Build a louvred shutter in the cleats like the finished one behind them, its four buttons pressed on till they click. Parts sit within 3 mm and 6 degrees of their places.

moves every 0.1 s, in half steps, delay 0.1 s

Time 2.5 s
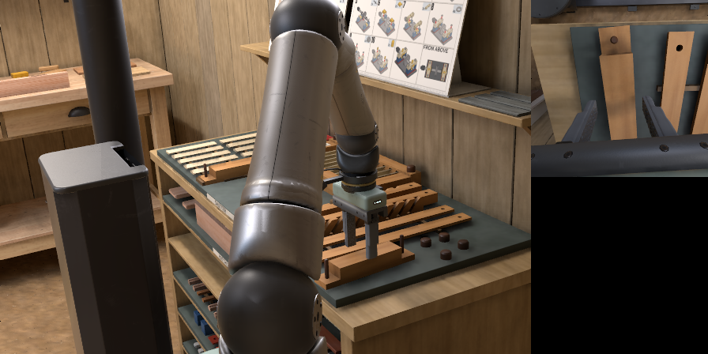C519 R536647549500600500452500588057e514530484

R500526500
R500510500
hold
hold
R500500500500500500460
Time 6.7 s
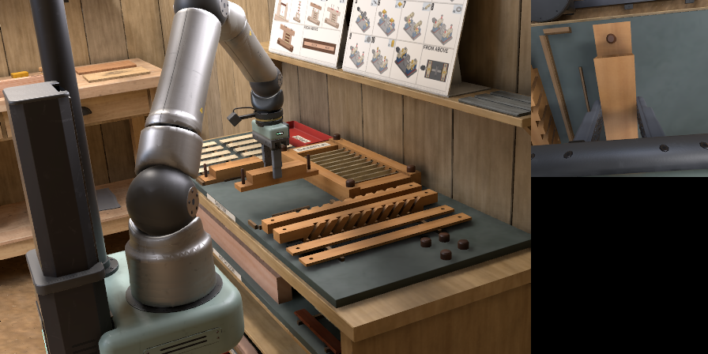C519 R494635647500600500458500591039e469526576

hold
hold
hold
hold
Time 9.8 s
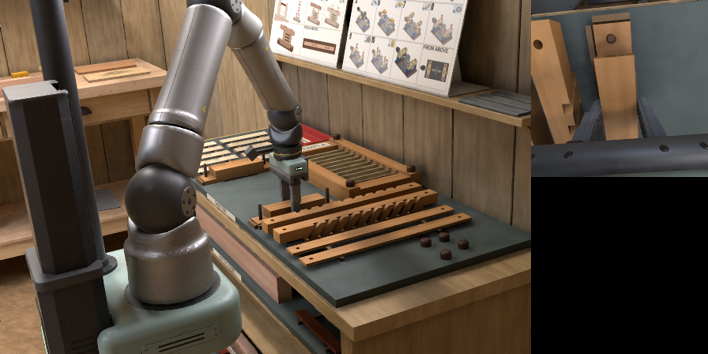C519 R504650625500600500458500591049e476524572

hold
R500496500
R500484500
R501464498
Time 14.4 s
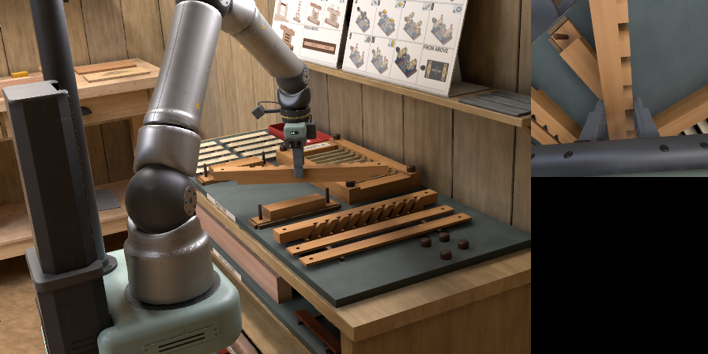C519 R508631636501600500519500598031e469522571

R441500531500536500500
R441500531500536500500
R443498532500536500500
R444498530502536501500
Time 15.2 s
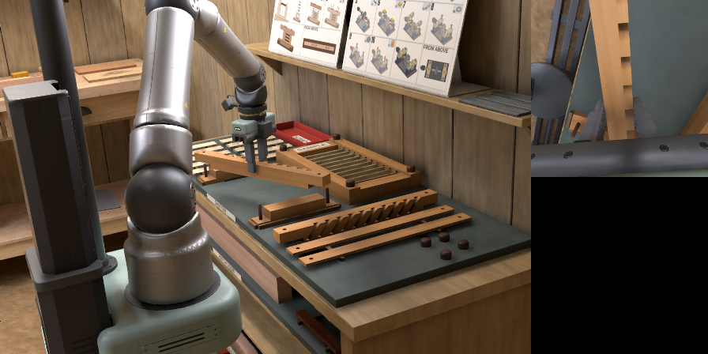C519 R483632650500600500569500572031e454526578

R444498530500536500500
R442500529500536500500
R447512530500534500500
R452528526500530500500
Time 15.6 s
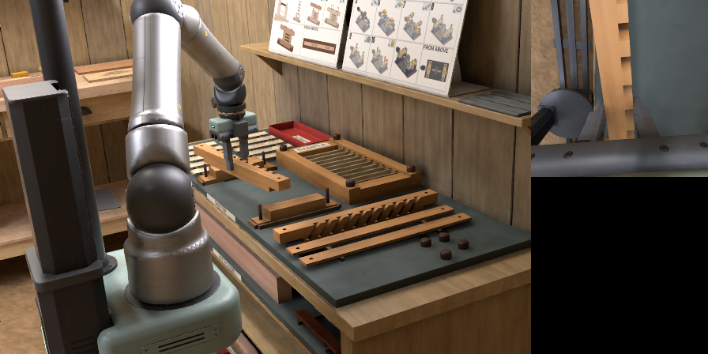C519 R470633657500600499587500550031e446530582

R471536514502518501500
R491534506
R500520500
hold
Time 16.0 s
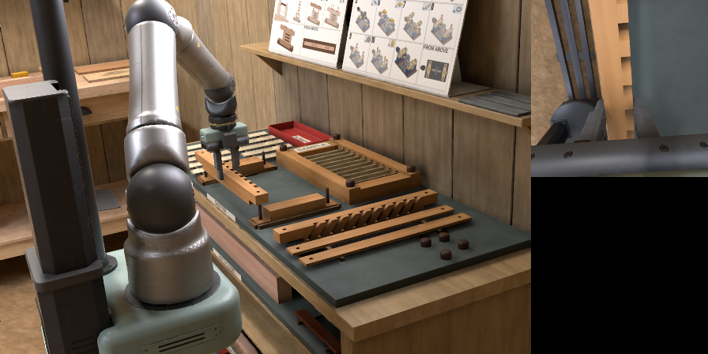C519 R467640659500600500590500543031e444533585

R500496500500500500500
hold
R500500500
R503504499498500499500
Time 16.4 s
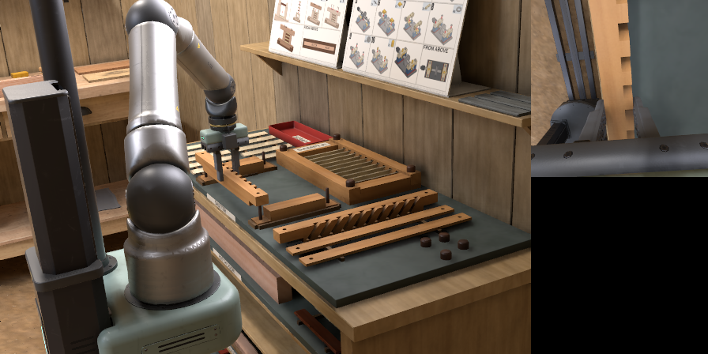C519 R467640659500600500590500543031e444533585

R503506499
R502508501500502500500
R500510500
R501510498
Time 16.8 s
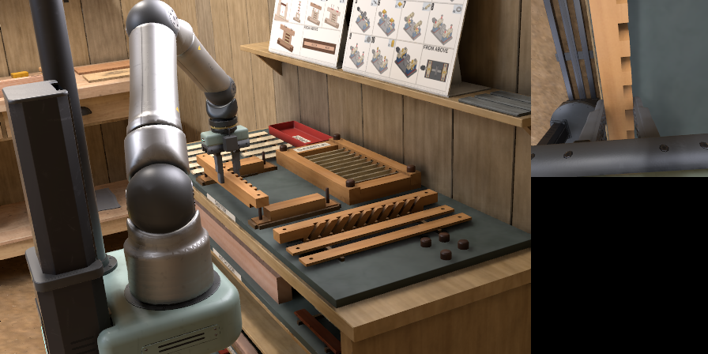C519 R467642659500600499591500542031e444534586

R501510498
R500510500
R500510500
R500510500
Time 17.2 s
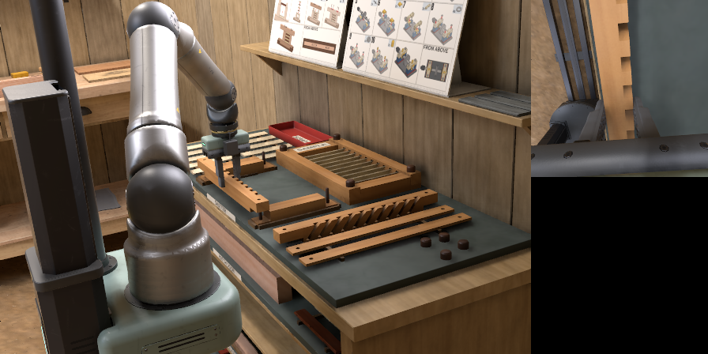C519 R467644659500600499591500542031e444535587

R500510500
R500510500
R500510500
R500508500
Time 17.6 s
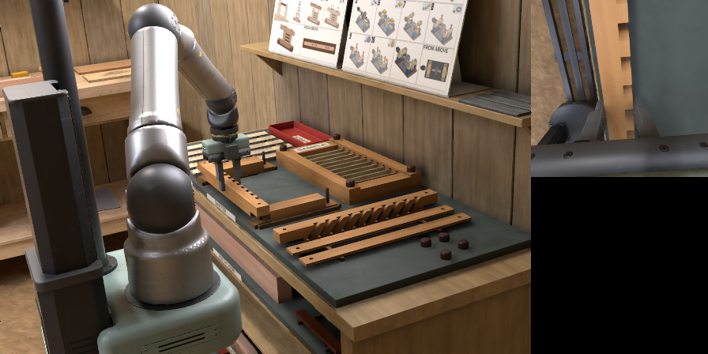C519 R467647659500600499591500542031e444537588

R500508500
R498510499
R500510500
R500510500
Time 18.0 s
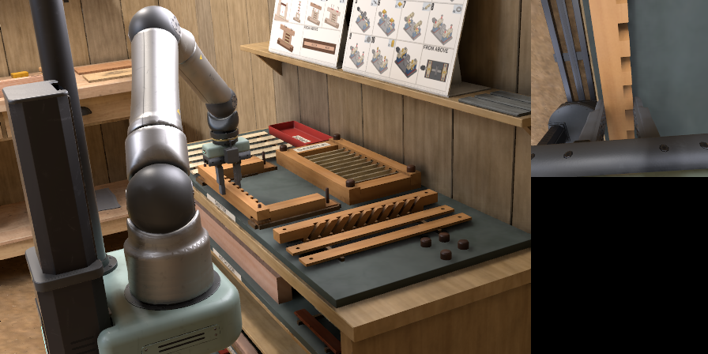C519 R467649659500600499591500542031e444538589

R500508500
hold
hold
R500500500500500500515
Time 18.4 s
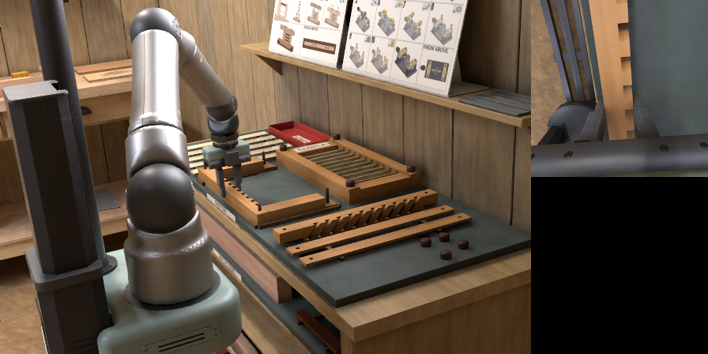C519 R467651659500600499591500542031e444538590

hold
hold
hold
hold
R500488500
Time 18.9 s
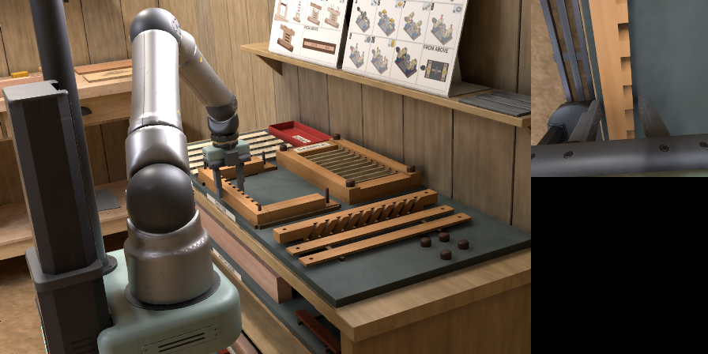C519 R467651659500600499591500542046e444538590

R501472498
R505448496500494500500
R510430492500486500500
R525438483500476500500
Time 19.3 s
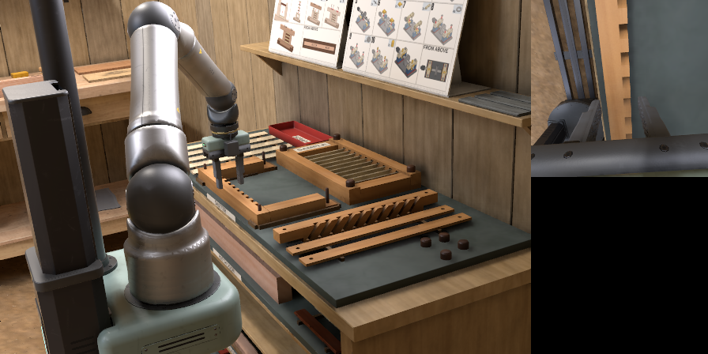C519 R468640658500600499588500547046e445533585

R543462471500468500500
R558482464500464500500
R562492457500462500500
R565498457498462499500
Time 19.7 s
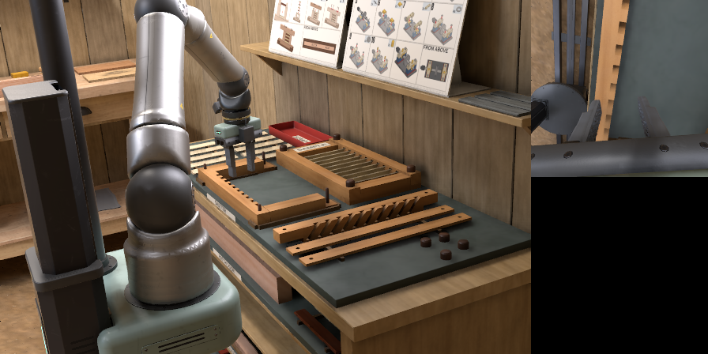C519 R480634650500600500573500568046e452526579

R565500457500462500500
R568500456499462502500
R568498456499462502500
R566500455500464500500
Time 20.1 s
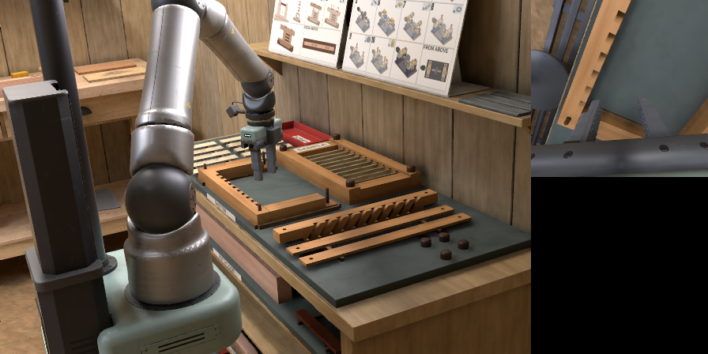C519 R494634640500600499550501587046e462523574

R566500455500464500500
R566500455500462500500
R566500458500462500500
R566500455500462500500
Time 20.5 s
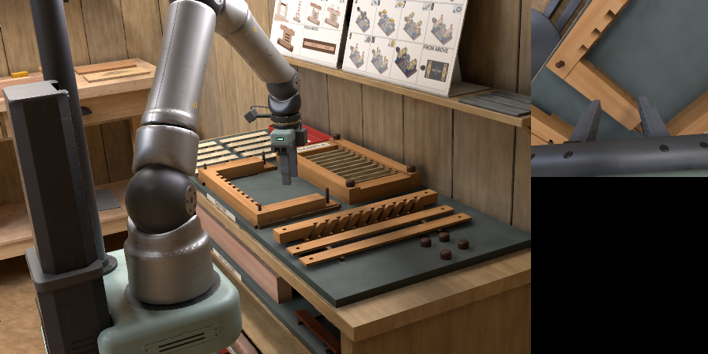C519 R509634630500600500523500597046e470521569

R566500455500462500500
R566502455498464499500
R565504457498464499500e532500485
R566506458500462500500e534502484
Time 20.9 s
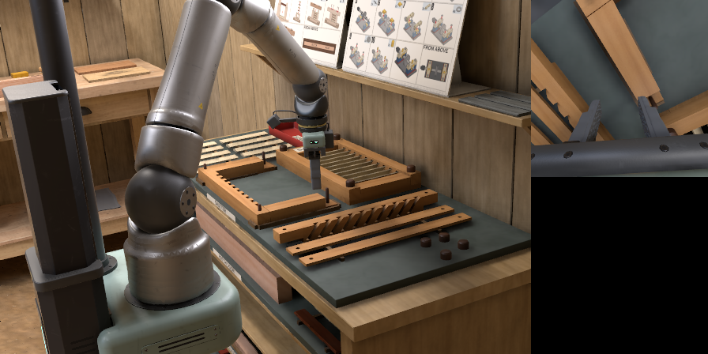C519 R523635620500600500494500600046e478520564

R568508456500462500500
R565510457500464500500
R561512459500464500500
R549510466500472500500
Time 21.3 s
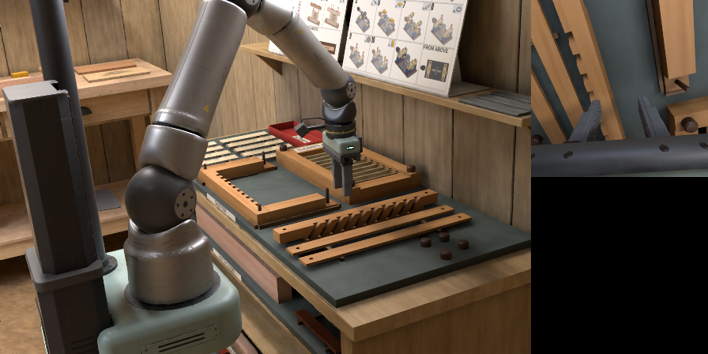C519 R538637610500600500466500594046e488521560

R533506479500482500500
R517504489500490500500
R505502496500496500500
hold
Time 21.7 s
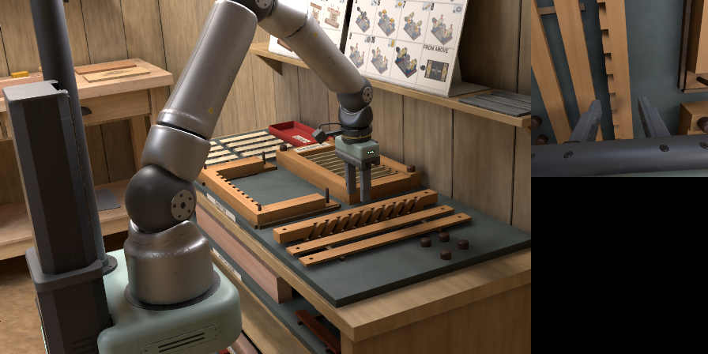C519 R542638607500600500458500591046e491522559

hold
R500512500
R499526502
R499542502
R499550502
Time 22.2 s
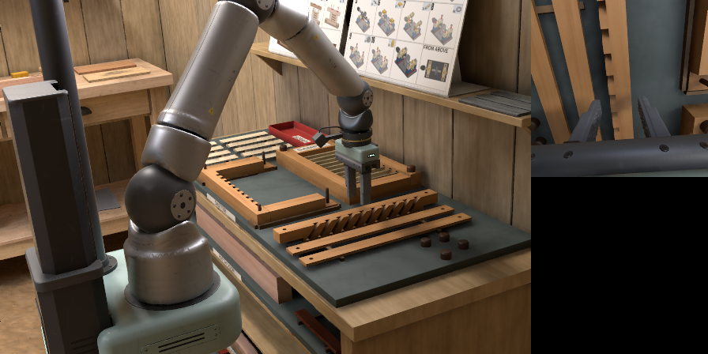C519 R542642607500600500458500591046e493524561

R500546500
R498532499
R498516499
hold
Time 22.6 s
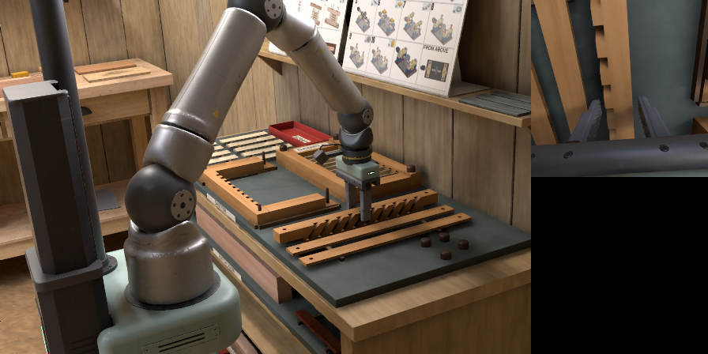C519 R542650607500600500458500591046e495528563

hold
R500500500500500500460
R500500500500500500460
R500500500500500500469
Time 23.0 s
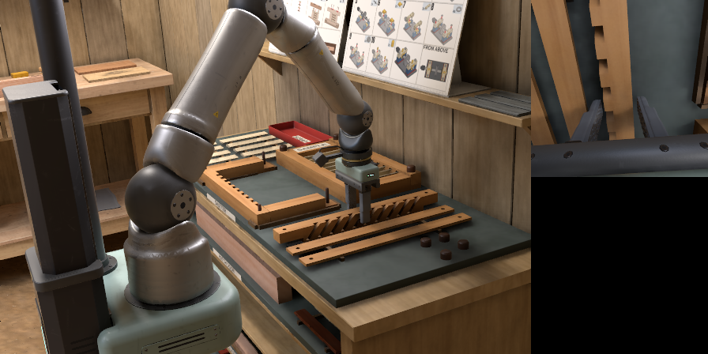C519 R542651607500600500458500591031e495528563

hold
R500496500
R500484500
R500464500
R499432502
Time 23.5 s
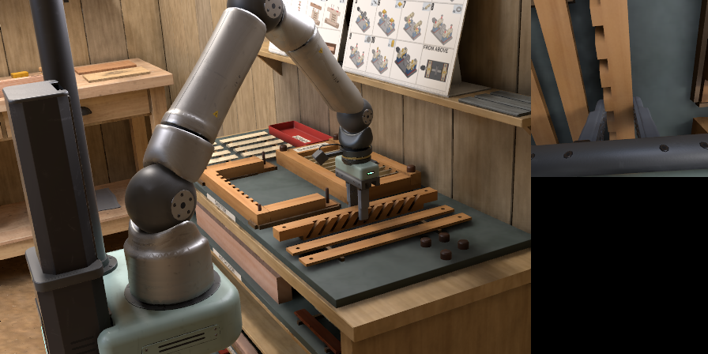C519 R542647607500600500458500591031e494526562

R498412506500504500500
R488426526500516500500
R476458547500528500500
R471482558500534500500
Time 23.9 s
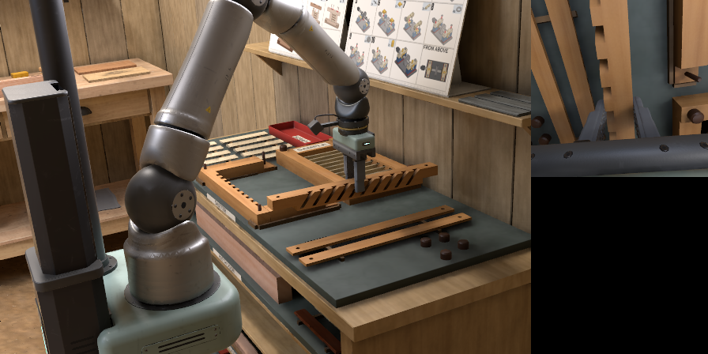C519 R539632612500600500469500595031e487521560

R471494558500536500500
R470498559500538500500
R471500558500536500500
R471500558501536498500
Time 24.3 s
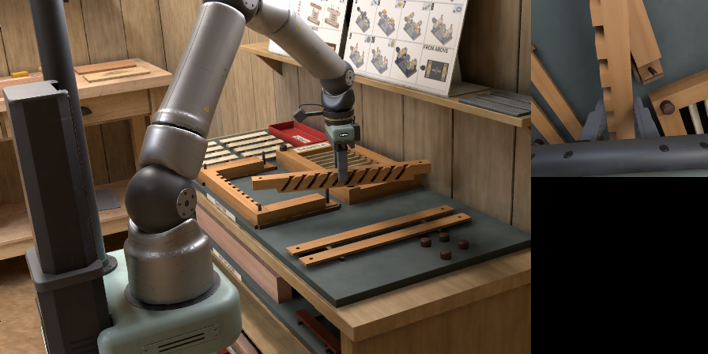C519 R533631625500600500498500600031e483524568

R471500558501536498500
R470498559500536500500
R471498558500536500500
R471498558502536501500
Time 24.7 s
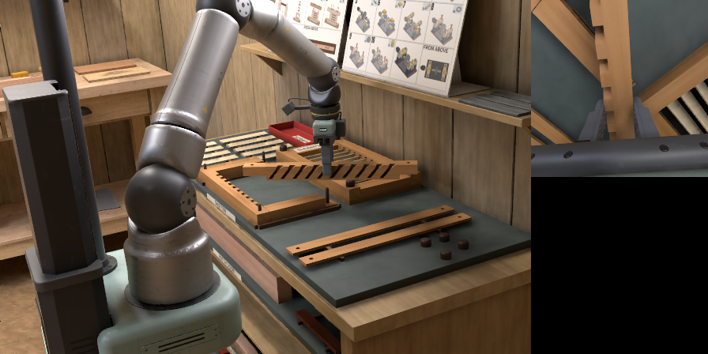C519 R526632639500600499526500597031e479529576

R470498557503536499500
R471500558501536498500
R470500559500536500500
R471500558500536500500
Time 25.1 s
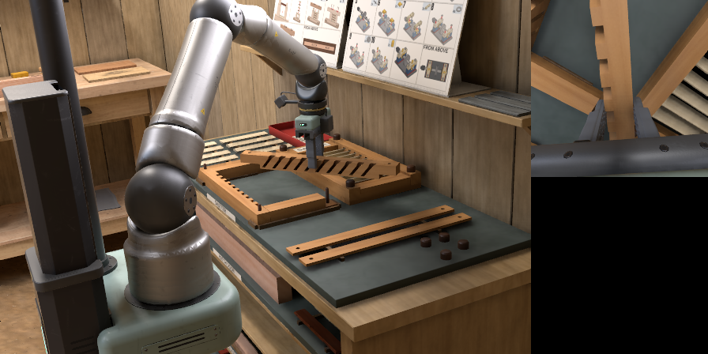C519 R520632652500600500552500585031e474535583

R470498557500536500500
R471498558500536500500
R471500558502536501500
R471498558503536499500
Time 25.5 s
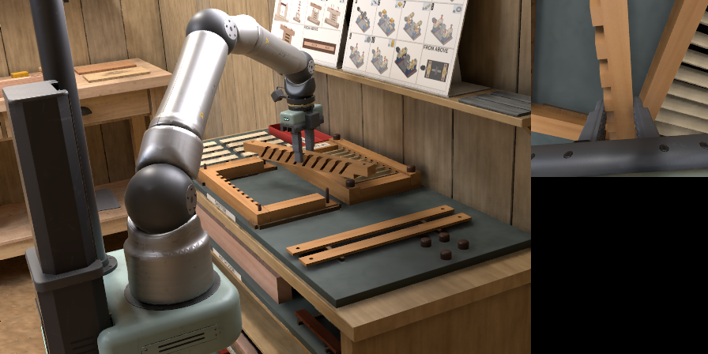C519 R514632665500600500574500567031e471543591

R469500558501536498500
R472514556500534500500
R478530548500530500500
R487536527500518500500
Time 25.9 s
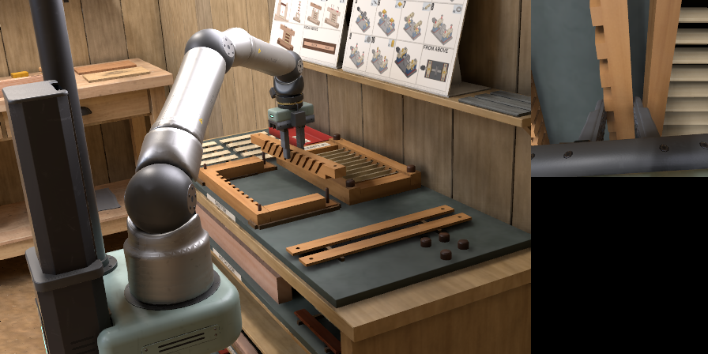C519 R508635677500600500589500545031e469554598

R493532510
R499518502502500501500
hold
hold
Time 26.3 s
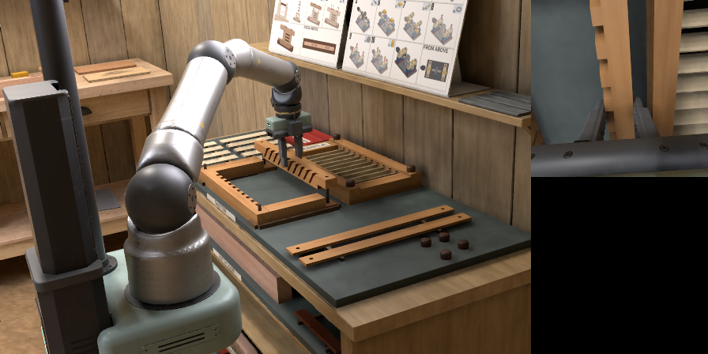C519 R507640678500600500590500543031e469557599

hold
R501500498
R501502498500502500500
R501506498
R501510498
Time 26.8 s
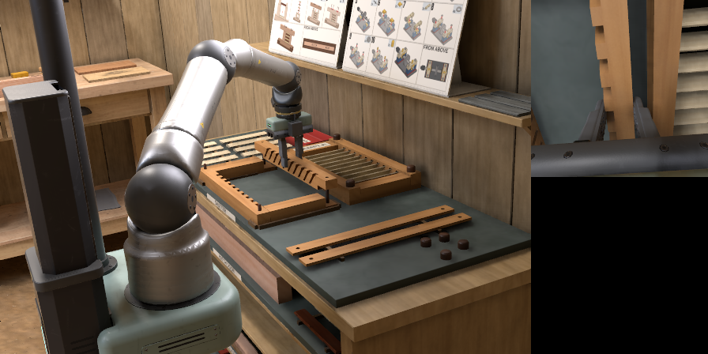C519 R507640678500600500591500542031e469557599

R500510500
R500510500
R501510498
R501508498
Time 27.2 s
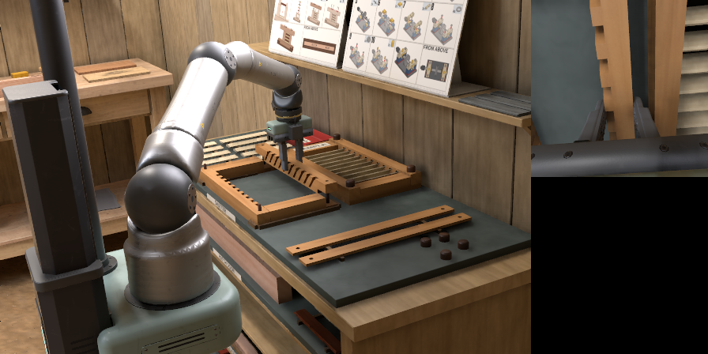C519 R507643678500600500591500542031e469558600

R500508500
R500510500
R500510500
R500510500
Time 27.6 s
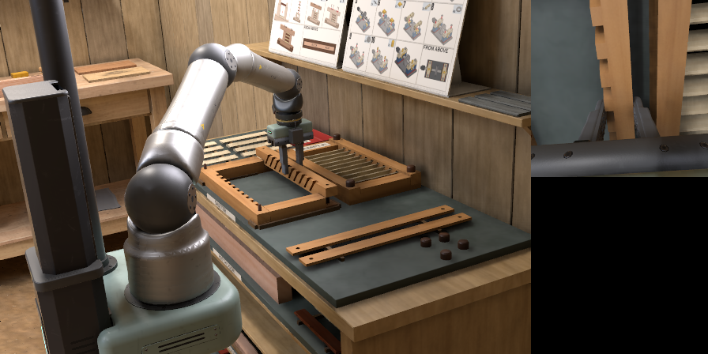C519 R507645678500600500591500542031e469559600

R500510500
R500510500
R500510500
R500510500
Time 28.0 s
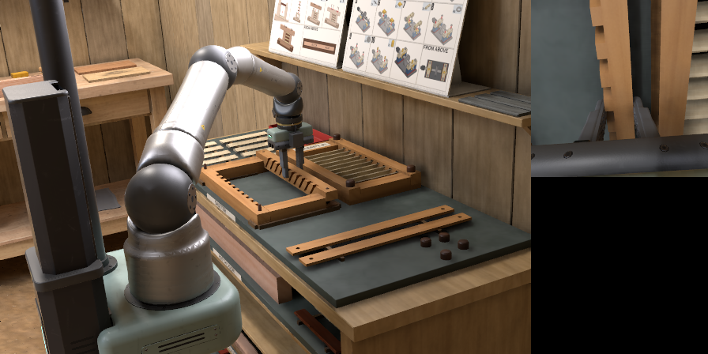C519 R507648678500600500591500542031e469561601

R500510500
R500510500
R500508500
hold
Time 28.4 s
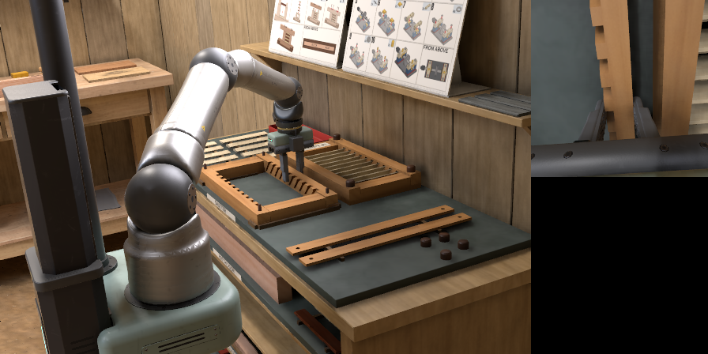C519 R507650678500600500591500542031e470562601

hold
R500500500500500500512
hold
hold
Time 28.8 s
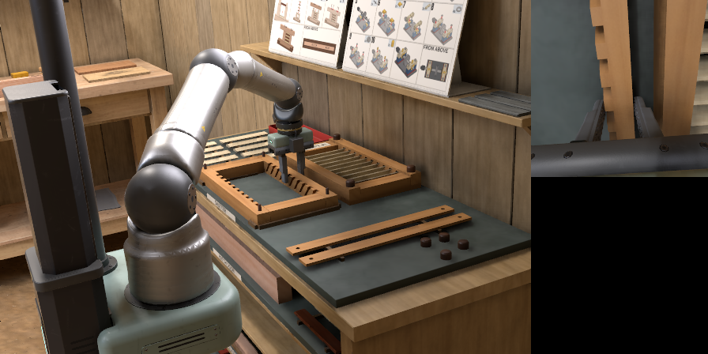C519 R507651678500600500591500542043e470562601

R500492500
R500476500
R506460494500492500500
R513450487500480500500
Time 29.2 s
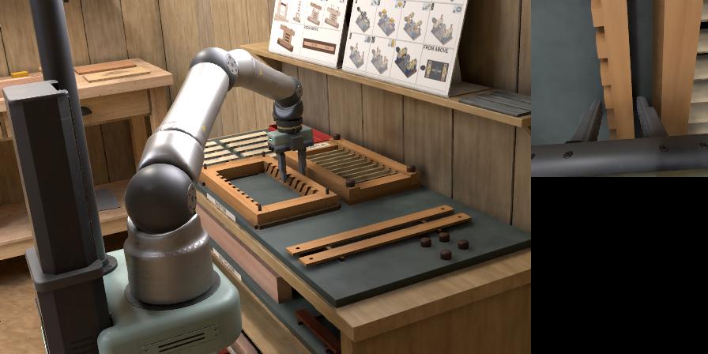C519 R508647678500600500590500543043e470559600

R519460479500472500500
R523476477500466500500
R524488475500462500500
R523494477500462500500
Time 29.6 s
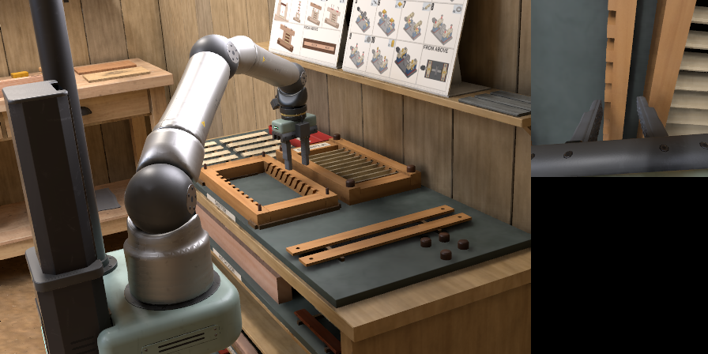C519 R512640673500600500578500562043e472552596

R523494477500464500500
R523496477500464500500
R524494475498464499500
R524494475498464499500
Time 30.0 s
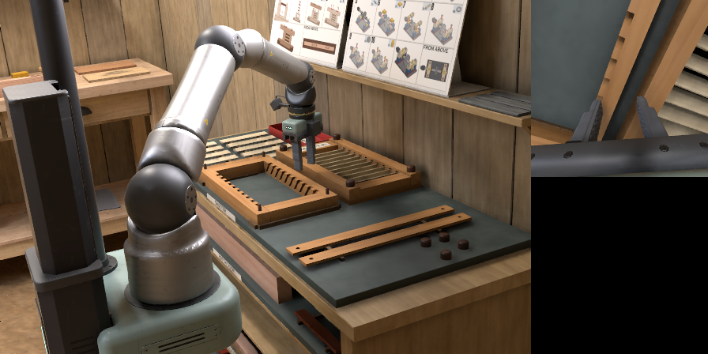C519 R517638667500600500557500582043e476548593

R523494477500464500500
R523494477500464500500
R522496474499464502500
R524494475500464500500
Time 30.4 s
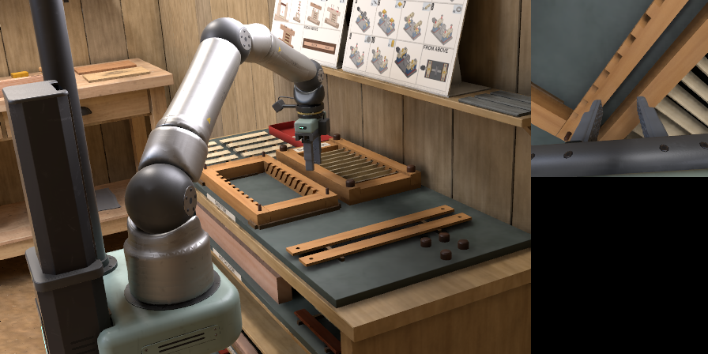C519 R522637662500600500532500595043e480545589

R524494475500464500500
R523494477500464500500
R523494477500464500500
R523494477500464500500
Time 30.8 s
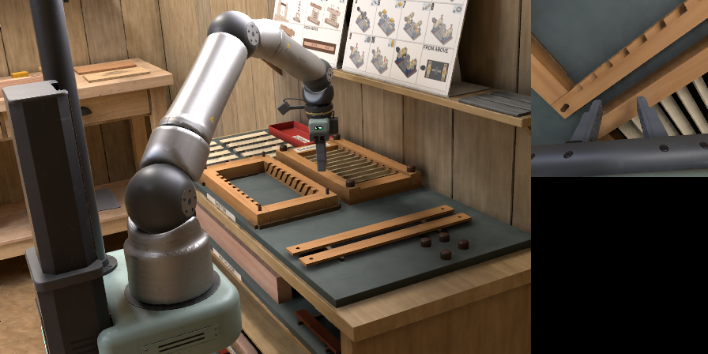C519 R527636656500600500504500600043e484541585

R523496477500464500500
R524494475500464500500
R523494477500464500500
R522496478498466499500
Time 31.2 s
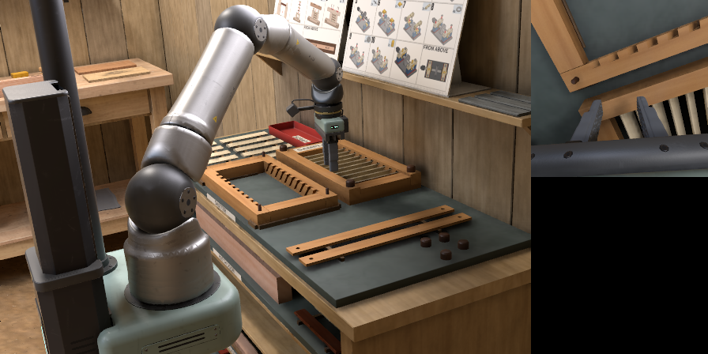C519 R532635651500600501476499597043e488539581

R517496482498472499500
R512496486500480500500
R507498493500490500500
hold
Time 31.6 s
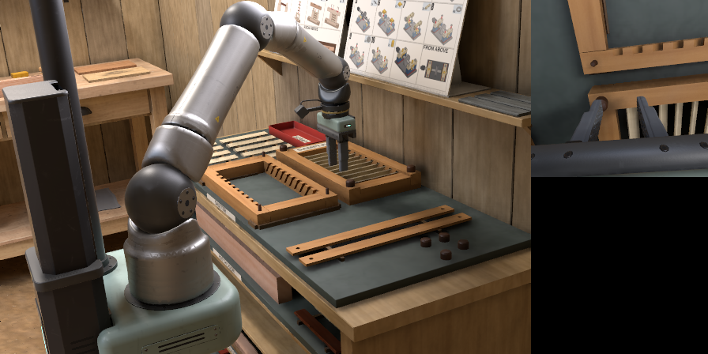C519 R536634647500600500458500591043e490538579

hold
hold
hold
B500501500
B500506500
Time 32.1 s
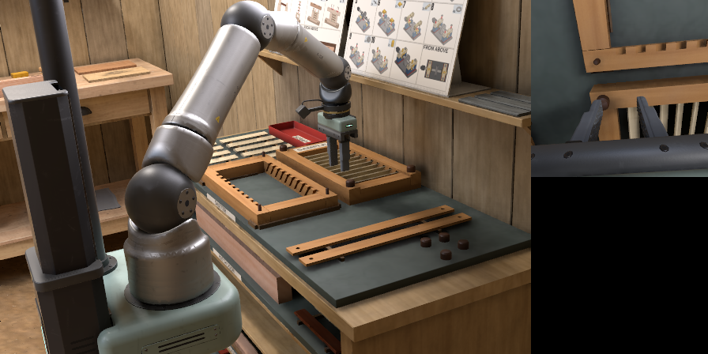C519 R535634647500600500458500591043e490538579

B500514500
B500522500
B500528500
R500500500 B500534500
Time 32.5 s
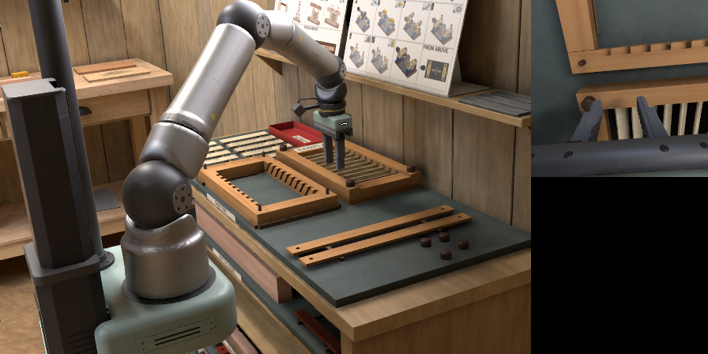C519 R532634655500600500458500591043e486538587

B500540500
B500545500
B500550500
B500555500
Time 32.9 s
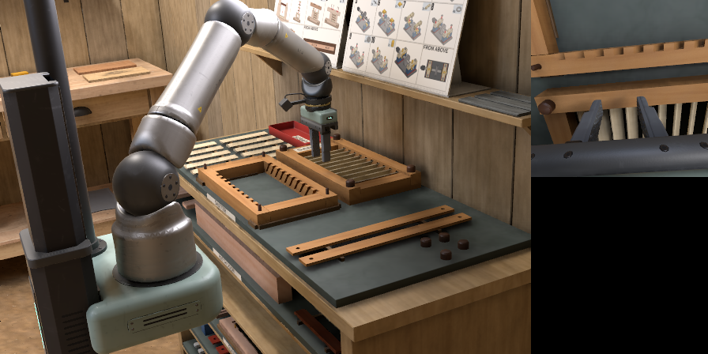C519 R524634673500600500458500591043e478538604

B500559500
B500563500
B500565500
B500568500
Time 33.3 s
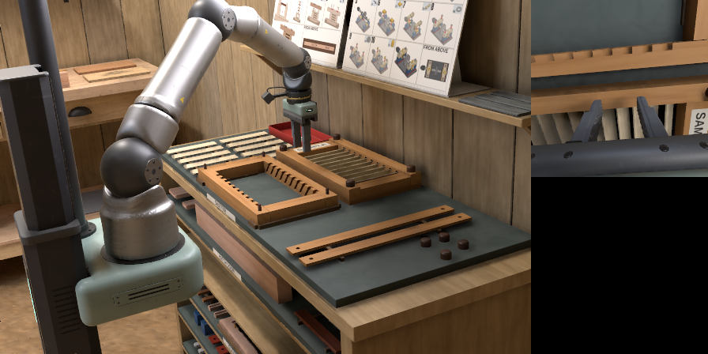C519 R512634698501600500458500591043e466538630

B500569500
B500570500
B500571500
B500571500
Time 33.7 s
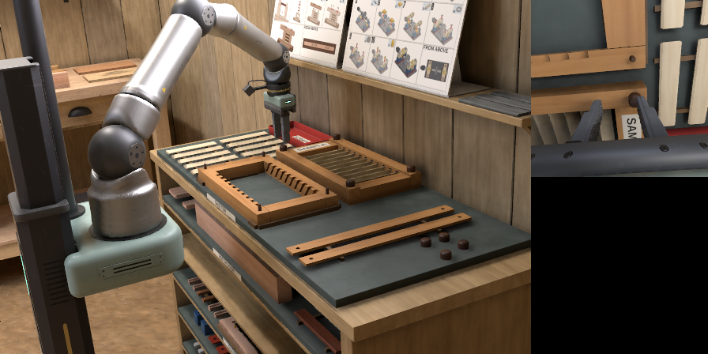C519 R499634727501600500458500591043e453538658

B500569500
B500567500
B500565500
B500562500
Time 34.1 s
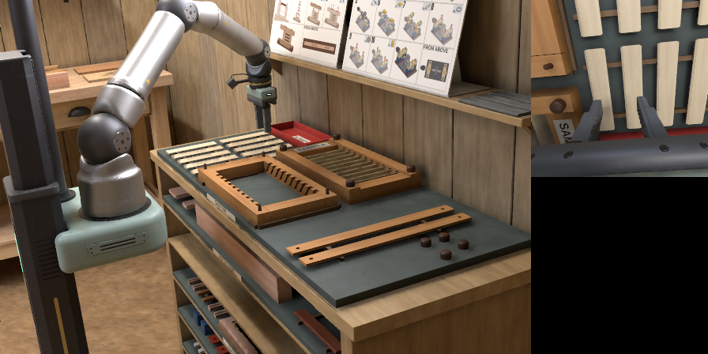C519 R486634754501600500458500591043e440538686

B499558500
B500554500
B501550500
B499544500
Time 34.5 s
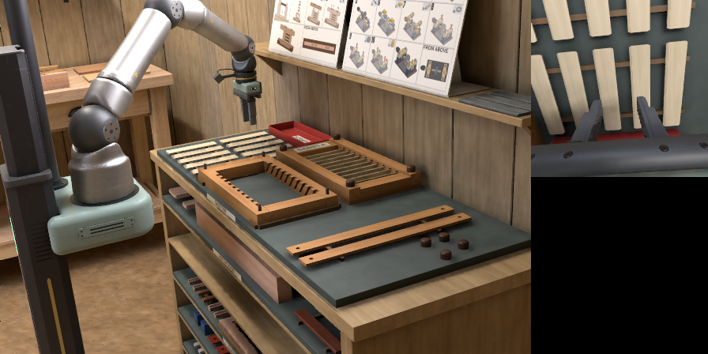C519 R476634777500600500458500591043e430538708

B499539500
B501533500
B501526500
B499519500
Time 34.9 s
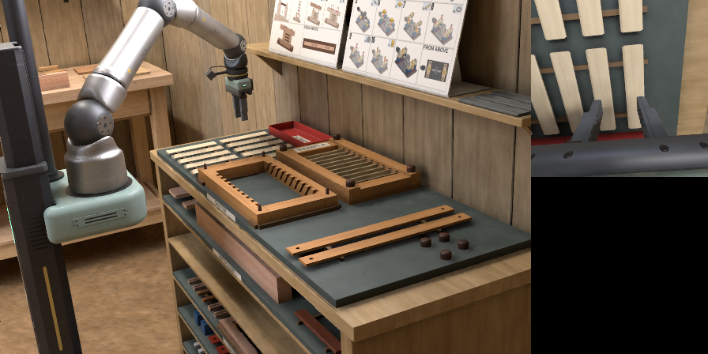C519 R469634790501600500458500591043e423538721

B499513500
hold
hold
hold
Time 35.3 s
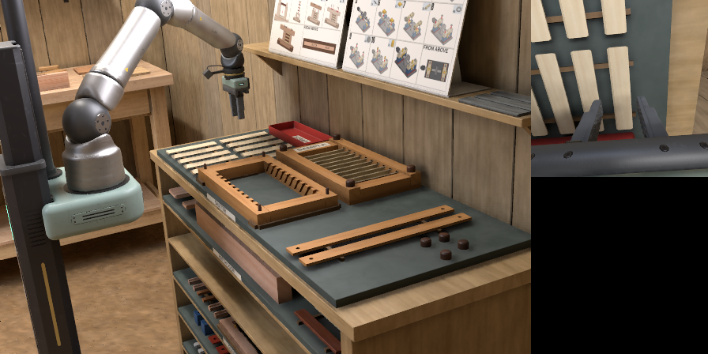C519 R467634793501600500458500591043e422538724

hold
hold
hold
R499516502
R499536502
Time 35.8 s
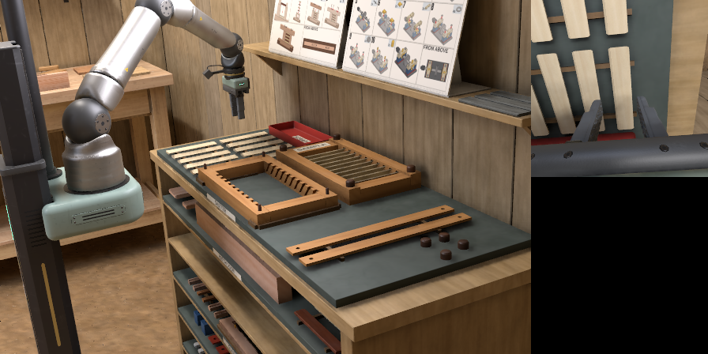C519 R467635793501600500458500591043e422538725

R499564504
R498580506
R498570506
R499546502
